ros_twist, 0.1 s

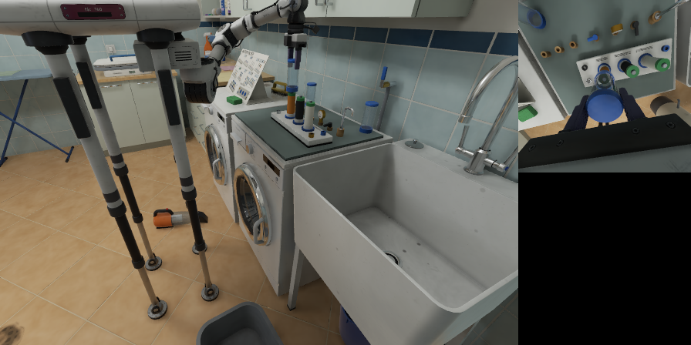R 649 -11 1126, 0 0 -100, -2 -100 0, 52. Base. Camera 78 -1023 1307, 31 78 -53, 93 -38 -1

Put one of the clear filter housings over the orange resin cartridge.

twist: {linear: {x: 0.000, y: 0.000, z: -0.016}, angular: {x: 0.00, y: 0.00, z: 0.00}}
gripper: {position: 0.042}
cmd_vel: {linear: {x: 0.000, y: 0.000}, angular: {z: 0.00}}
